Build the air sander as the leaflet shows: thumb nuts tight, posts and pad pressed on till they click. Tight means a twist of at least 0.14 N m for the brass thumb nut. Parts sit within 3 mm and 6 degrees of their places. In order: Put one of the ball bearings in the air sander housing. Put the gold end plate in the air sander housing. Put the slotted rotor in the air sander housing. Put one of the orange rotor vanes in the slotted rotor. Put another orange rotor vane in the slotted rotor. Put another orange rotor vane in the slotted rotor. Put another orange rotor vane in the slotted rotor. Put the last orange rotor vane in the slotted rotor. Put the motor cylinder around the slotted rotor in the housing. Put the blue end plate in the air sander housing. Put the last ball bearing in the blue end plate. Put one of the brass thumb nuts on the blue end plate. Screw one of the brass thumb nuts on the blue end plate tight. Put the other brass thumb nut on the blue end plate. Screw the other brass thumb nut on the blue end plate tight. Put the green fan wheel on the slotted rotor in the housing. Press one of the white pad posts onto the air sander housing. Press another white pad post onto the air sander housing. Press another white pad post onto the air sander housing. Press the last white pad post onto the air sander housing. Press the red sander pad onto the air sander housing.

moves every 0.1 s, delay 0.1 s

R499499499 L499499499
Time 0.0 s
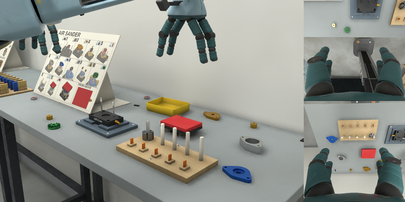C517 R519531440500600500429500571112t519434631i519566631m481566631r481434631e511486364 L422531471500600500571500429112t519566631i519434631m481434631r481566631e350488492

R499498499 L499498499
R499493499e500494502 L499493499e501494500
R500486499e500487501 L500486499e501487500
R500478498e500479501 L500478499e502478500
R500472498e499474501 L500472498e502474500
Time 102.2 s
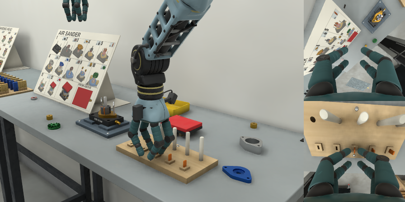C517 R498587427500600500575500434011t519487631i519514631m481513631r481487631e519479375 L436513530500600500491500400028t518522631i519478631m481478631r481522631e363453552

Rt500505500i500495500m500495500r500505500
Rt500505500m500495500r500505500
Rt500505500i500495500m500495500r500505500
Rt500501500i500499500m500499500r500501500
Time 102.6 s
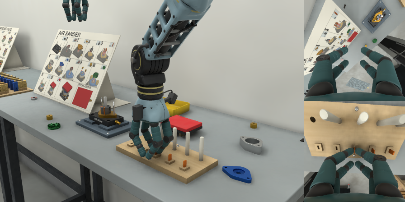C517 R498587427500600500575500434001t519492631i519510631m481508631r481492631e519478375 L436513530500600500491500400028t518522631i519478631m481478631r481522631e363453552

Rt500504498i500493497m500494497r500506497
Rt500507495i500487493m500488493r500512493
Rt500510495i500484492m500485492r500515492
hold
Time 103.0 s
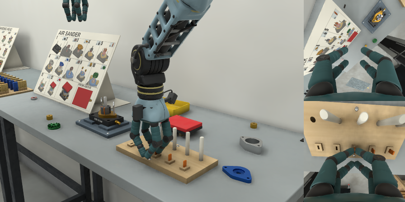C517 R498587427500600500575500434000t519494630i519508631m481506630r481494630e519478375 L436513530500600500491500400028t518522631i519478631m481478631r481522631e363453552

Rm500486493r500514493
hold
R499495499500499500500
R499488499
R499477500500495500500
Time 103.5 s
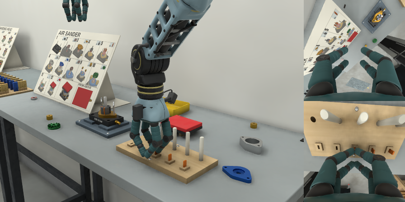C517 R498585426500600500575500434000t519494630i519508630m481506630r481494630e519478375 L436513530500600500491500400028t518522631i519478631m481478631r481522631e363453552

R498465502500490500500
R496457506500483500500
R493455511500478500500
R491459516500476500500
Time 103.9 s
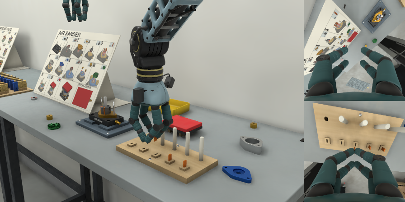C517 R498573428500600501584500446000t519494630i519508630m481506630r481494630e517473369 L436513530500600500491500400028t518522631i519478631m481478631r481522631e363453552

R488466521500475500500
R487473526500474500500
R485480529500474500500
R484487530499474500500e515502534
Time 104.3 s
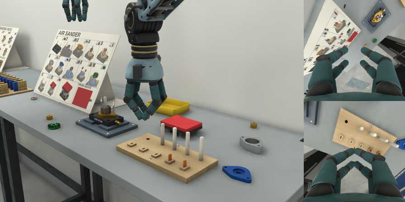C517 R494563436500600501596500473000t519494630i519508630m481506630r481494630e520472373 L436513530500600500491500400028t518522631i519478631m481478631r481522631e363453552

R484491530500475500500e514501540
R484495530500475500500e513501541
R485496529500475500500e510502540
R485497529500474500500e507504540
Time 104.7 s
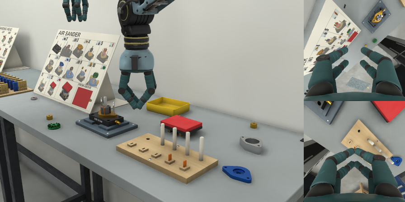C517 R489561446500600500600500501000t519494630i519508630m481506630r481494630e524473386 L436513530500600500491500400028t518522631i519478631m481478631r481522631e363453552

R484497529500474500500
R484497529500474500500
R484497529500475500500
R485497529501475500500
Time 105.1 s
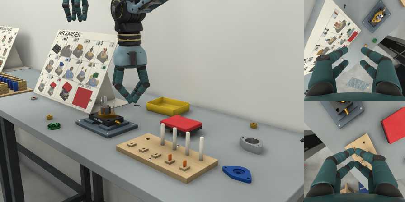C517 R484560455500600500595500530000t519494630i519508630m481506630r481494630e525474400 L436513530500600500491500400028t518522631i519478631m481478631r481522631e363453552

R484496529501475501500
R484496530501475501500
R484496531500475500500
R483497532500475500500
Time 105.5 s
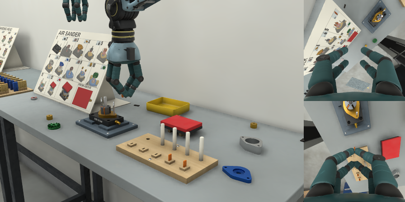C517 R479559465500600500583500555000t519494630i519508630m481506630r481494630e524474412 L436513530500600500491500400028t518522631i519478631m481478631r481522631e363453552

R483497533501474500500
R481499535501474500500
R481502538501474500500
R481508536500476500500
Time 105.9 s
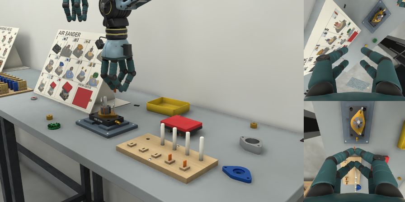C517 R474559477500600500564500577000t519494630i519508630m481506630r481494630e521475425 L436513530500600500491500400028t518522631i519478631m481478631r481522631e363453552

R484516531500480500500
R488519522501485500500
R493519512501490500500
R497514504501494500500
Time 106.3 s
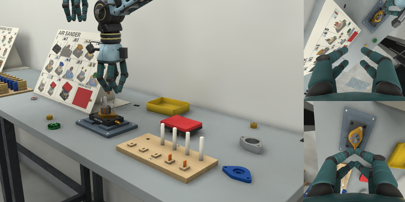C517 R469565486500600499547501588000t519494630i519508630m481506630r481494630e515478434 L436513530500600500491500400028t518522631i519478631m481478631r481522631e363453552

hold
hold
hold
R500500499501500500500
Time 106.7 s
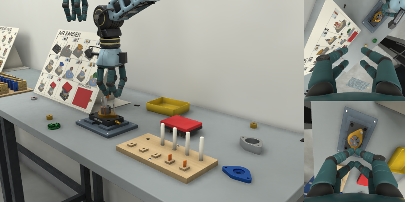C517 R469567486500600500545500589000t519494630i519508630m481506630r481494630e515479435 L436513530500600500491500400028t518522631i519478631m481478631r481522631e363453552

hold
hold
hold
R500499498
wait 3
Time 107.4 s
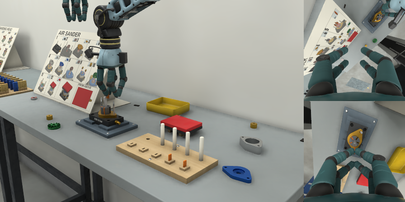C517 R469567486500600500545500589000t519494630i519508630m481506630r481494630e515479435 L436513530500600500491500400028t518522631i519478631m481478631r481522631e363453552

hold
hold
R500500498
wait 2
R500500498
R501500497501500501500
R502501497
R502502497
R501503498i500484492
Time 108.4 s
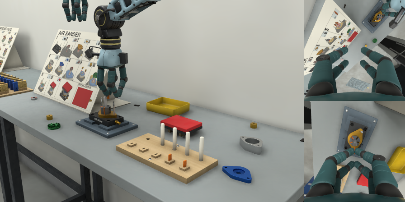C517 R469567486499600501545499589000t519494630i519508630m481506630r481494630e516479433 L436513530500600500491500400028t518522631i519478631m481478631r481522631e363453552

R500505499
R499506499
R499507499
R500507498
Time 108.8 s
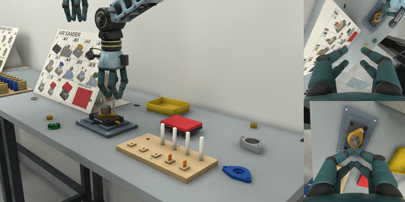C517 R470569486499600501545499589000t519494630i519508630m481506630r481494630e515480434 L436513530500600500491500400028t518522631i519478631m481478631r481522631e363453552

R500507498
R500507498
R500507499
R500507499
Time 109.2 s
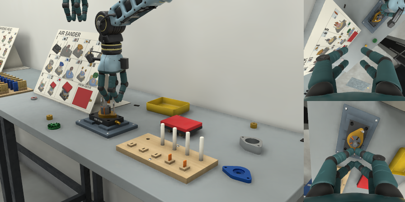C517 R470571486499600501545499589000t519494630i519508630m481506630r481494630e515481434 L436513530500600500491500400028t518522631i519478631m481478631r481522631e363453552

R500507499
R499507499
R499507499
R499507499
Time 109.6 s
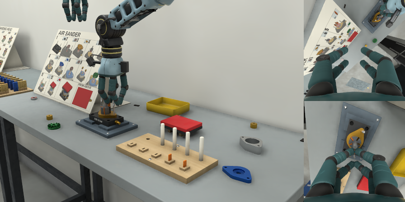C517 R469574486499600501545500589000t519494630i519508630m481506630r481494630e514483434 L436513530500600500491500400028t518522631i519478631m481478631r481522631e363453552

R500500499
R501499498
hold
hold
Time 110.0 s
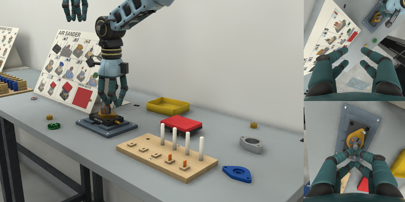C517 R469574486499600501545499589000t519494630i519507630m481506630r481494630e514483434 L436513530500600500491500400028t518522631i519478631m481478631r481522631e363453552

hold
hold
hold
R501501498
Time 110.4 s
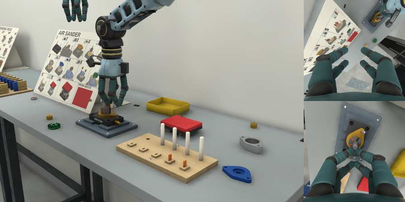C517 R470574486499600501545499589000t519494630i519507630m481506630r481494630e514482434 L436513530500600500491500400028t518522631i519478631m481478631r481522631e363453552

hold
hold
R500501499
hold
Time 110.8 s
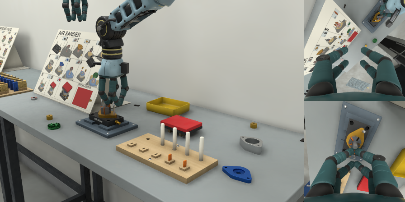C517 R470574486499600501545499589000t519494630i519507630m481506630r481494630e514482434 L436513530500600500491500400028t518522631i519478631m481478631r481522631e363453552

R500501498
hold
R501501497
R501501498
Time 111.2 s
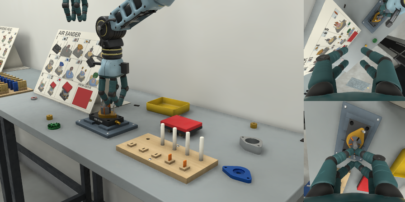C517 R470574486499600501545499589000t519494630i519507630m481506630r481494630e514482434 L436513530500600500491500400028t518522631i519478631m481478631r481522631e363453552

R501502499
R500500499
hold
hold
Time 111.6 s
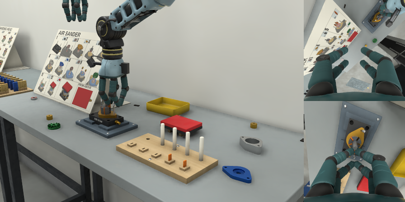C517 R470574486499600501545499589000t519494630i519507630m481506630r481494630e514482434 L436513530500600500491500400028t518522631i519478631m481478631r481522631e363453552

hold
hold
hold
R501495499
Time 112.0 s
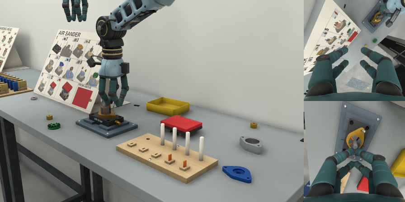C517 R470574486499600501545499589000t519494630i519507630m481506630r481494630e514482434 L436513530500600500491500400028t518522631i519478631m481478631r481522631e363453552

R501490499
R500485499
R499482499
R499483499
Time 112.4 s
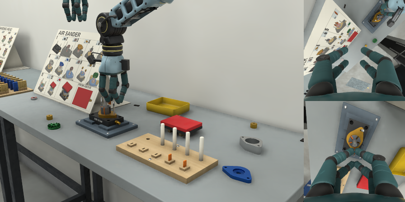C517 R470570486499600501545499589000t519494630i519507630m481506630r481494630e515480433 L436513530500600500491500400028t518522631i519478631m481478631r481522631e363453552

R500487498
R500492499
R500496499500501500500
hold
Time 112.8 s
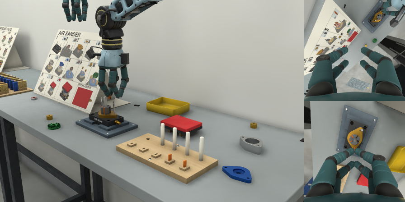C517 R470567486499600501545499589000t519494630i519507630m481506630r481494630e516479433 L436513530500600500491500400028t518522631i519478631m481478631r481522631e363453552

hold
hold
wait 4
R498500500
R497501500
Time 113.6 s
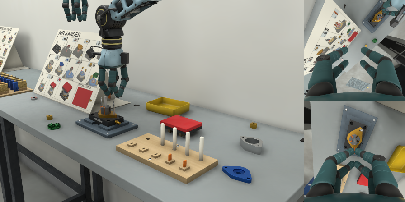C517 R470567486499600501546499589000t519494630i519507630m481506630r481494630e516479433 L436513530500600500491500400028t518522631i519478631m481478631r481522631e363453552

R498502500
R499503499
R500505499
R500506499
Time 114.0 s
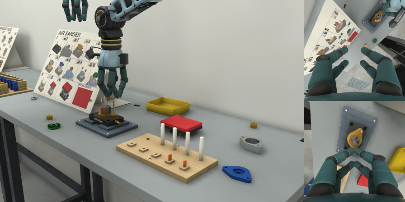C517 R469568486499600501546499589000t519494630i519507630m481506630r481494630e515479434 L436513530500600500491500400028t518522631i519478631m481478631r481522631e363453552

R500507499
R499507498
R499507498
R499507498
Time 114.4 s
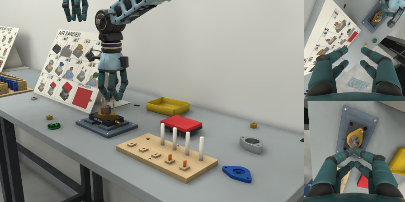C517 R469570486499600501546499589000t519494630i519507630m481506630r481494630e515481434 L436513530500600500491500400028t518522631i519478631m481478631r481522631e363453552

R500507499
R500507499
R500507499
R500507498
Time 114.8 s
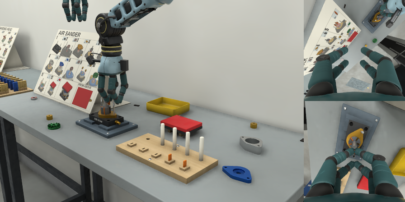C517 R469573486499600501546499589000t519494630i519507630m481506630r481494630e514482434 L436513530500600500491500400028t518522631i519478631m481478631r481522631e363453552

R500508498
R500507498
R499505499
R499503499
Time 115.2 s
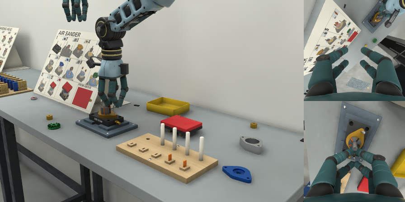C517 R469575486499600501546500589000t519494630i519507630m481506630r481494630e514483434 L436513530500600500491500400028t518522631i519478631m481478631r481522631e363453552

hold
hold
R500500499
hold
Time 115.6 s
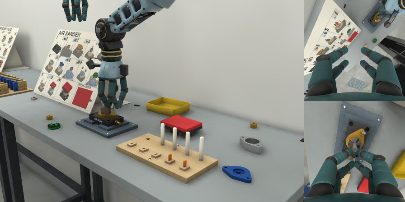C517 R469575486499600501546499589000t519494630i519507630m481506630r481494630e513484434 L436513530500600500491500400028t518522631i519478631m481478631r481522631e363453552

hold
Rt500506498i500491496m500491496r500509496
Rt500501499i500498499m500499499r500502499
Rt500498500i500502500m500502500r500498500
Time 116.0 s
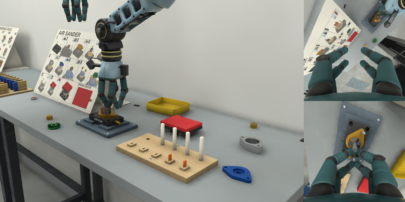C517 R469576486499600501546499589000t519493631i519508630m481506630r481494630e513484434 L436513530500600500491500400028t518522631i519478631m481478631r481522631e363453552

Rt500496500i500504500m500504500r500496500
hold
hold
Rt500498500m500503500r500497500
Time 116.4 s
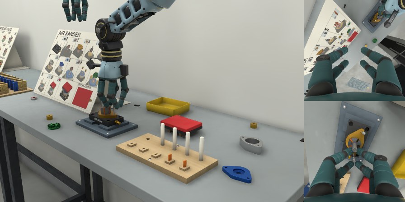C517 R469576486499600501546499589006t519489631i519512631m481510630r481491630e513484434 L436513530500600500491500400028t518522631i519478631m481478631r481522631e363453552

hold
hold
Rt500499500
hold
Rm500501501r500499501
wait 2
R499492499 L504499504
R500483499t500497501i500503501m500502500r500498500 L509499510
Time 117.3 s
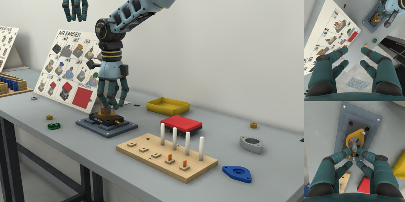C517 R469575486499600501546499589008t519488631i519512631m481513631r481487631e513483434 L436513530500600500491500400028t518522631i519478631m481478631r481522631e363453552

R500471498500502499500 L515498519
R502464495500505499500t500498500 L520498525
R507463485500511500500 L522498527
R513468473500517500500i500501500r500499500 L521498525
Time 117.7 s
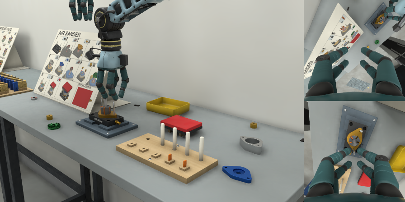C517 R470565485500600501550499587013t519485631i519514631m481515631r481486631e517478432 L442513538500600499491499400028t518522631i519478631m481478631r481522631e367453553

R523478456500527500500 L517498519
R530488442499537500500 L512498513
R534496433499546500500 L507498507
R536502430499552500500
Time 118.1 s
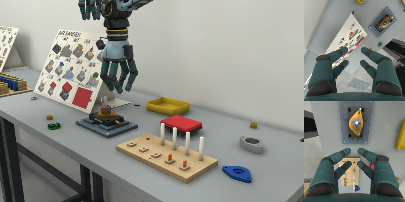C517 R479559469500600502577499564014t519485631i519515631m481515631r481485631e524474414 L447513544500600500491500400028t518522631i519478631m481478631r481522631e370453553

R535505430499555500500
R535506432499556500500
R534506432499556500500
R535506432499556500500
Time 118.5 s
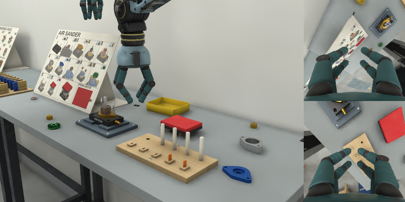C517 R490561448500600501600499507014t519485631i519515631m481515631r481485631e524473386 L447513544500600500491500400028t518522631i519478631m481478631r481522631e371453553

R535510432499554500500
R535515433499551500500
R530524441500544500500
R524532453500536500500
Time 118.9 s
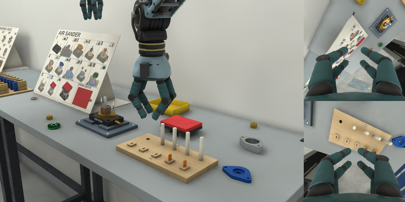C517 R502565426500600501587500450014t519485631i519515631m481515631r481485631e514469363 L447512544500600500491500400028t518522631i519478631m481478631r481522631e371453553

R515537470500526500500
R508536483499518499500
R503529493
R500520497
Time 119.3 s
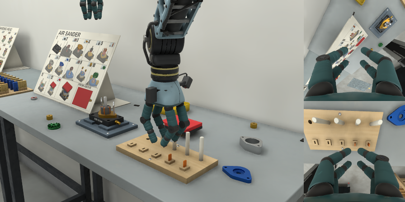C517 R506577418500600500572500430014t519485631i519515631m481515631r481485631e514470362 L447513544500600500491500400028t518522631i519478631m481478631r481522631e371453553

R499511499500501500500
hold
hold
hold
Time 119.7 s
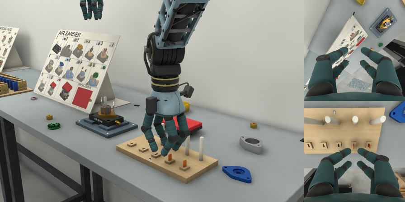C517 R506580418500600500571500430014t519485631i519515631m481515631r481485631e514472364 L447512544500600500491500400028t518522631i519478631m481478631r481522631e371453553

hold
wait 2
L498499500
R498499501 L497499500
hold
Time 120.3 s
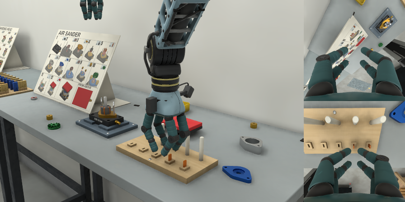C517 R506580418500600500571500430014t519485631i519515631m481515631r481485631e514472364 L447512544500600500491500400028t518522631i519478631m481478631r481522631e371453553

hold
hold
hold
hold
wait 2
